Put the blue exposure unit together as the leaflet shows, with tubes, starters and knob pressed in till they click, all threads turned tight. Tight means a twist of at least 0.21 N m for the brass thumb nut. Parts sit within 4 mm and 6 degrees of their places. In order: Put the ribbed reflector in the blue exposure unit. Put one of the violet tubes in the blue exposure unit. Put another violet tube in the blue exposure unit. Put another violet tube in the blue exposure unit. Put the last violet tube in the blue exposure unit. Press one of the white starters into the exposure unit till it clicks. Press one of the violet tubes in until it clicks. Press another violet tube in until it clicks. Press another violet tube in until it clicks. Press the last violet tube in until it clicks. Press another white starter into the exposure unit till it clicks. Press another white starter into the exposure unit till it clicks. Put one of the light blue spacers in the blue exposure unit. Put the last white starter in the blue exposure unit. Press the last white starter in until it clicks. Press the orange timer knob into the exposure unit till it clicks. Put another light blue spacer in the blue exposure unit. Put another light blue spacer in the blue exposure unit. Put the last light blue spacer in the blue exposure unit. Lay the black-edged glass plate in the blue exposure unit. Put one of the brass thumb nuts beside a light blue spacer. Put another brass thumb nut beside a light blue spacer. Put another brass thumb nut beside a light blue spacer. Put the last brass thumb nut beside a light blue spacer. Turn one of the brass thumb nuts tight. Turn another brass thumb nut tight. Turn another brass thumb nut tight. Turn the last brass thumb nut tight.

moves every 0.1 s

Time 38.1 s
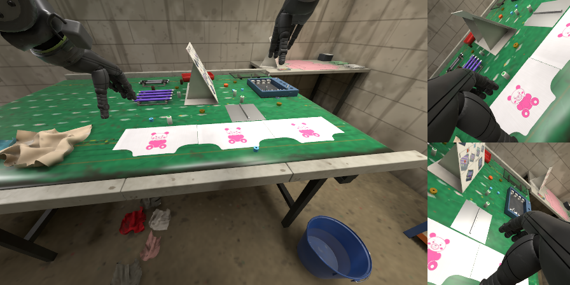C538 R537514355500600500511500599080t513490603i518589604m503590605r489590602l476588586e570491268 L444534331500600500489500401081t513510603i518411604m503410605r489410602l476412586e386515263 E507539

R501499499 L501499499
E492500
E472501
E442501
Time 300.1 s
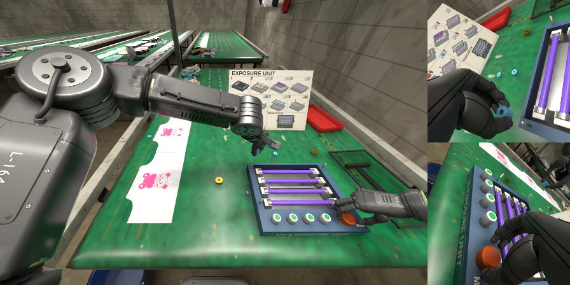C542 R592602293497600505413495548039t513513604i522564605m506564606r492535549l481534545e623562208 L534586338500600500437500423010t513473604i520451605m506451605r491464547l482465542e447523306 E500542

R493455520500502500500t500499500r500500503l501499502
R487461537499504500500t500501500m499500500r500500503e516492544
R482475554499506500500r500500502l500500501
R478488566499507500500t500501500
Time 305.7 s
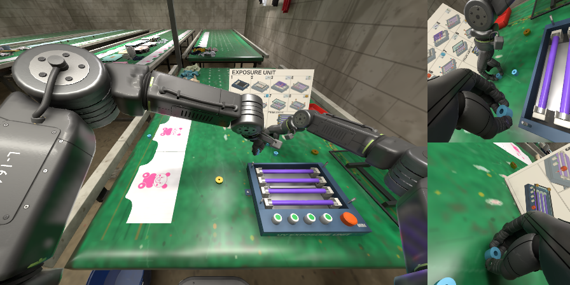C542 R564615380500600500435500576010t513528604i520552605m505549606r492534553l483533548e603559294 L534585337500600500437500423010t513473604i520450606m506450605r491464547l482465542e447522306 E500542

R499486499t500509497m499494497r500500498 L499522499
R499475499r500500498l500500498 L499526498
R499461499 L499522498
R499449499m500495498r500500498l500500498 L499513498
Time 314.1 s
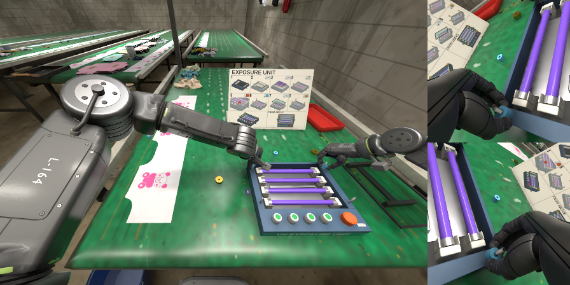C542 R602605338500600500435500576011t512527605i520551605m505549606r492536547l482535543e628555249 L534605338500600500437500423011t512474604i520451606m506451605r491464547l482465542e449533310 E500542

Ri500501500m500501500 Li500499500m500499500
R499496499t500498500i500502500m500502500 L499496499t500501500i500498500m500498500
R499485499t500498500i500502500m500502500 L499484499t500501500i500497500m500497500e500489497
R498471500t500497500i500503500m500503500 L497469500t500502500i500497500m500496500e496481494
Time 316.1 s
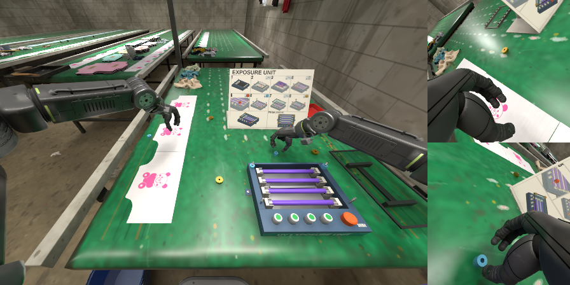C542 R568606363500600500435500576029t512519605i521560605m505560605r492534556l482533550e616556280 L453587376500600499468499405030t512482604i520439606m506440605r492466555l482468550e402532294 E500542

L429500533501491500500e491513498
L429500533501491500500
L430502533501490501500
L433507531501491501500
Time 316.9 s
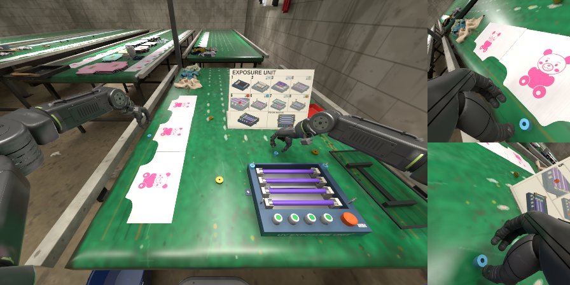C542 R568606363500600500435500576029t512519605i521560605m505560605r492534556l482533550e616556280 L416600393500600499483499401030t512482604i520439606m506440605r492466555l482468550e401546297 E500542

L499529500e504512504
R500499499
hold
hold
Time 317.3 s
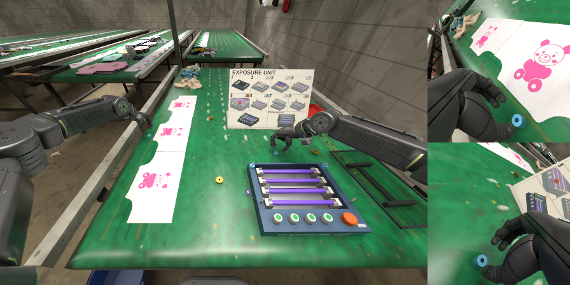C542 R568606363500600500435500576029t512519605i521560605m505560605r492534556l482533550e616556280 L416606393500600500483500401030t512482604i520439606m506440605r492466555l482468550e401549298 E500542

hold
L500499499
hold
R500500499
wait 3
R500508499 L500508497
R500516499 L500516495500500499500
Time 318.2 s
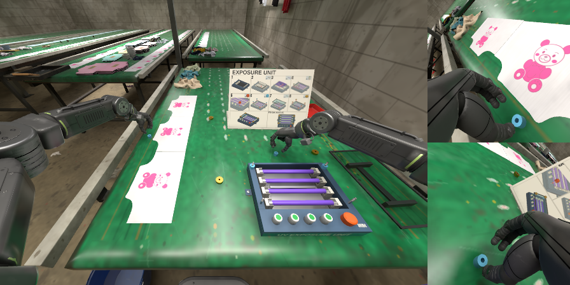C542 R568607364500600500435500576029t512519605i521560605m505560605r492534556l482533550e616557280 L416606393500600500483500401030t512482604i520439606m506440605r492466555l482468550e401549298 E500542

R500522499 L500523496
R500522499 L500523497
R500515499 L500516498
hold
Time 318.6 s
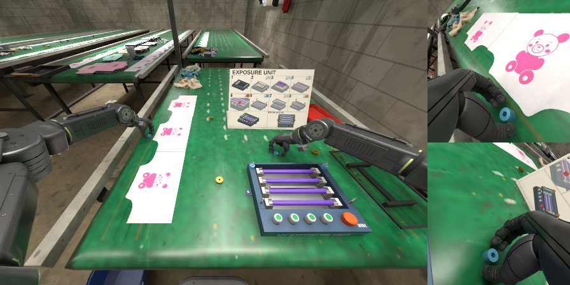C542 R568614364500600500435500576029t512519605i521560605m505560605r492534556l482533550e615559280 L416613393500600500483500401030t512482604i520439606m506440605r492466555l482468550e401553298 E500542

R499502499
hold
hold
R500499499
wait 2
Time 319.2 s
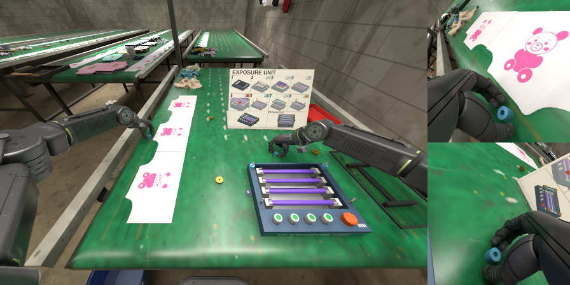C542 R568615363500600500435500576029t512519605i521560605m505560605r492534556l482533550e615560281 L416614392500600500483500401030t512482604i520439606m506440605r492466555l482468550e401553298 E500542

L501499499
hold
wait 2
Rt500504500i499498500m500498500 L500499498t501498500i500504499m500503500
Rt500506500i499496500m500496500 Lt501496500i500507499m500505500
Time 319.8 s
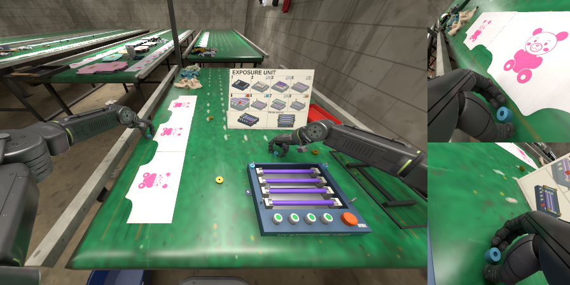C542 R568615363500600500435500576026t512520605i520559605m505559605r492534556l482533550e615560280 L417614393500600500483500401028t512481604i520441605m506441605r492466555l482468550e401553298 E500542

Rm500496500 Li500506500m500505500
Rt500505500i500496500m500496500 Lt500496500i500504500m500505500
Rt500504500i500496500m500496500 Lt500497500i500504500m500505500
Rt500505500i500496500m500496500 Lt500497500i500505500m500505500
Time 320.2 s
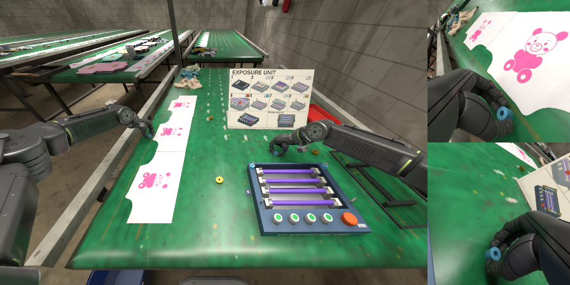C542 R568615364500600500435500576015t512526605i520554605m505554605r492534556l482533550e615560280 L417614392500600500483500401017t513477604i520447605m506447605r492466555l482468550e401553298 E500542

Rt500505500i500496500m500496500 Lt500497500i500505500m500506500
Rt500503500i500498500m500496500 Lt500496500i500505500m500506500
Rt500500499i500501500m500495500 Lt500501500i500505500m500501500
Rt501504499i500498500m500499500 Li500505500
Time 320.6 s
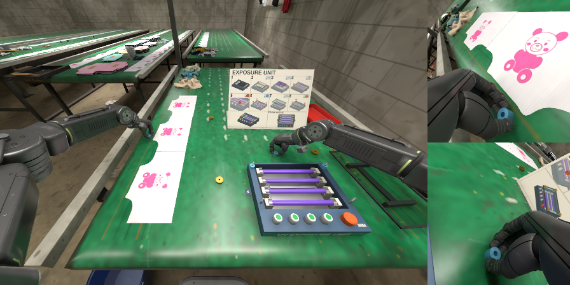C542 R568615364500600500435500576013t512527605i520553605m505551606r492534556l482533550e615560281 L417614392500600500483500401013t513477605i520452606m506450606r492466555l482468550e401553298 E500542

Rt501510497i499496499m500498499r500500499l500500499 Lt500495499i500501499m499504498
Rt501513496i499495498m500498498r500500497l501500498 Lt501488497i499502498m499506497r500500499l500499499
Rt501511497i499495498 L500499499t501489498i499501499m499505498r500500497l501500498
R499496499i499494498m500496498l501500498 L500496499t501489497i499503499m500505498
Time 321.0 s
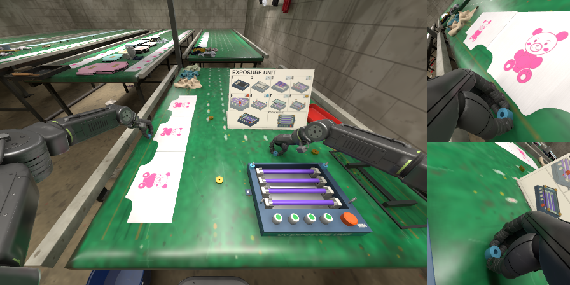C542 R568615363500600500435500576010t512530604i520554605m505551605r492534553l483533548e615560280 L417614393500600500483500401011t513475604i520452605m505451605r492466554l482467549e401553298 E500542

R500491499r500500498l500500498 L500491499i499504499m500506498l501500498
R500478499i499493498r500500498 L500478498i499505498r500500498l501500498
R500464498t502510497r500500498l500500498 L501464498t500490497r500500498
R501448497r500500498e502481498 L502449497m499507497r500500498l500500498e499475496
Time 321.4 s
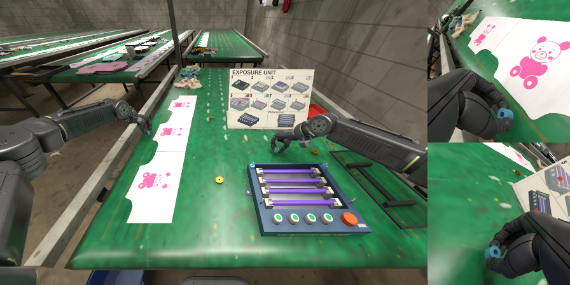C542 R568607363500600500435500576010t512529604i520553605m505551605r492533551l482533546e616558280 L417606392500600500483500401011t513475604i520453605m505451606r492466551l483467546e400550297 E500542

R503439493t502511496r500500498l500501498 L505440495t500489497r500500498l500500498
R511443479r500500498 L517444485500502500500r500500498
R521456463t501512496i499493498m499495498r500501498l500501498 L531456474500504500500r500500498l500499498
R531473447t501513496i499492498 L546473463500507500500m500507497r500499498
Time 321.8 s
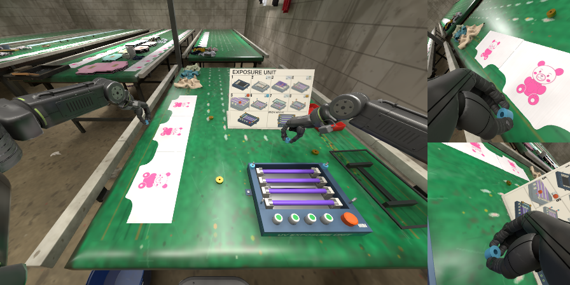C542 R572589356500600500435500576009t512530604i520553605m505551605r492534549l482534544e620552274 L423589387500600500481500402010t513475604i520453605m505451606r492466549l482467544e398540293 E500542

R537487436l500501498 L556487456500509500500t500487496i499505498m500508496e489481485
R539496431t502513496m500495498r499501499 L562496452500511500500t500486496l500499499e493483488
R540500429i498490497 L563500450499511500500r500499499
R540501428 L564501450499511499500
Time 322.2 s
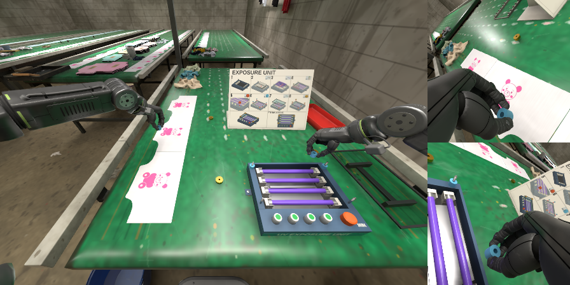C542 R584587336500600501435499576008t512531604i520554606m505550604r491535548l482535543e628553251 L441587374500600501471501404010t513475604i520453605m505452606r492465548l482466543e394534288 E500542

R540501428 L563501450499511499500
R540503428t502511496r500501499e497510422 L563501450500512499500e508489503
R538506432e491512427 L564501450500512499500
R529517447 L564501450499512500500
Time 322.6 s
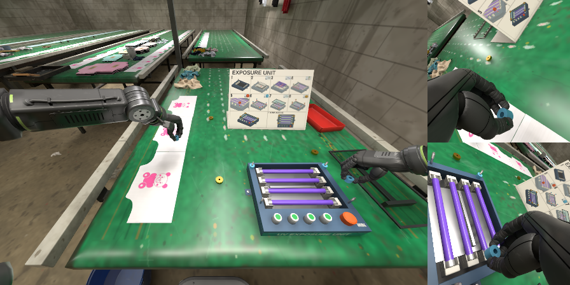C542 R599588311500600501435499576008t512531604i520554606m505549604r491536547l482535543e628557225 L466587356500600501457501410010t513475604i520453605m505452606r492465547l482465543e396530289 E500542

R518526466 L564501450499511500500
R509524483 L563501451499511499500
Rt502508498i499492498m500499500 L563501451499511499500e531489517
R501504498500500500500 L563501450499511499500e536488518
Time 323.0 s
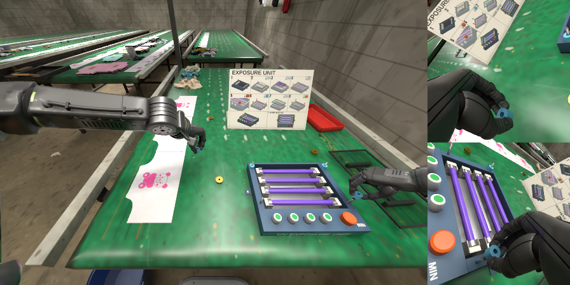C542 R603595305500600500435500576008t512530604i521553606m505549605r491536547l482535543e626558215 L487587340500600501446500416010t513475604i520453605m505452606r492465547l482465543e404526294 E500542

L563500450500512500500e542486518
R499499499 L562500450500512499500e546486517
L562500450500511499500e550489517
L562500450499511499500e554491516
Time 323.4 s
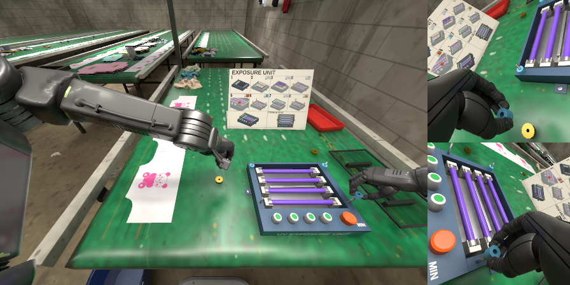C542 R603595305500600500435500576009t512530605i521553606m505550605r491536547l482535543e625558215 L509587324499600501435500424010t513475604i520453605m505452606r492465547l482465543e419521300 E500542

L562500450499511500500e558494514
L562501451500511500500e561495511
Rt503510497i498492497m501498499 L559505453500511499500e561499508
L545515464500508499500
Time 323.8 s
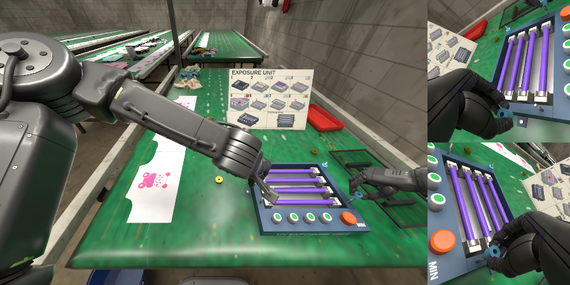C542 R602595305500600500435500576009t512530605i521553606m505550605r491536547l482535543e625558215 L528588310499600501427500431010t513475604i520453605m505452606r492465547l482465543e440519304 E500542

Ri498491497 L528524477t499486496r499499499
Rm500498499 L512521488
L503512495
hold
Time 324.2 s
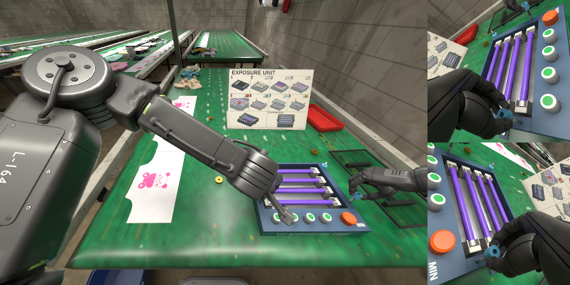C542 R602596305500600500435500576009t512530605i521553605m505549604r491536547l482535543e625558215 L535595304500600501425500434010t512475604i520453605m505451606r491464547l482465543e449522306 E500542

hold
hold
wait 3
L498499500
hold
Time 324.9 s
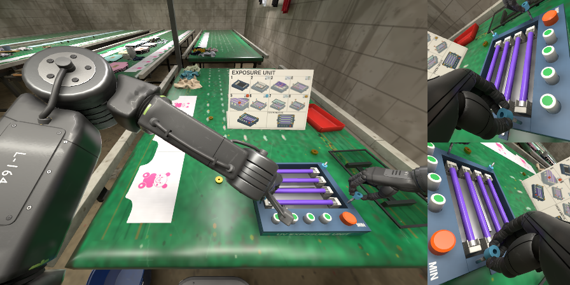C542 R602595305500600500435500576009t512530605i521553605m505549604r491536547l482535543e625558215 L535595304500600501425500434010t512475604i520453605m505451606r491464547l482465543e449523306 E500542

hold
hold
R499500499 L499500499
R500502499 L499502499501500501500
R500504499 L499504498502501501500
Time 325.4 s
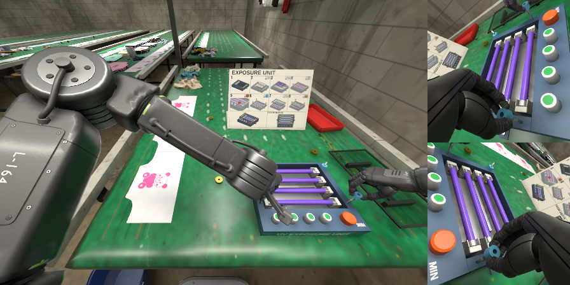C542 R602596305500600500435500576009t512530605i521553605m505549604r491536547l482535543e625558215 L535595304500600501425500434010t512475604i520453605m505451606r491464547l482465543e449523306 E500542

R501505499 L500505498503501502500
R500506499 L500505498
R500506499 L499506498
R499506499 L499507498
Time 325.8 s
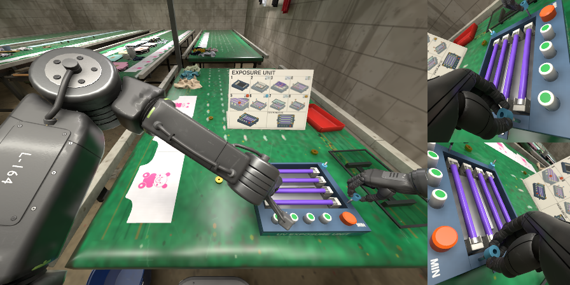C542 R603598305500600500435500576009t512530605i521553605m505549604r491536547l482535543e625558215 L535597304498600503424500435010t512475604i520453605m505451606r491464547l482465543e451523306 E500542

R499506499 L499507499
R499506499 L499507499
R499506499 L499506499
R499506499 L499506499
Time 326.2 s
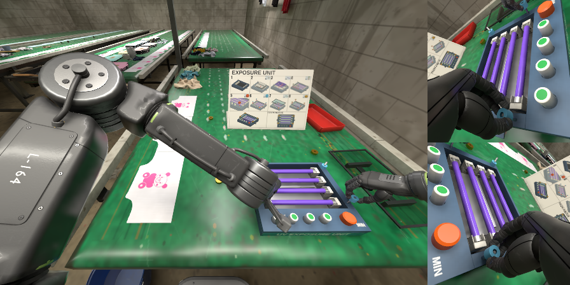C542 R603600305500600500435500576009t512530605i521553605m505549604r491536547l482535543e625558215 L535600304498600503424500435010t512475604i520453605m505451606r491464547l482465543e451525307 E500542

R499506499 L499506499
R499507499 L499507499
R499507499 L499507499e505502500
R499506499 L499507499
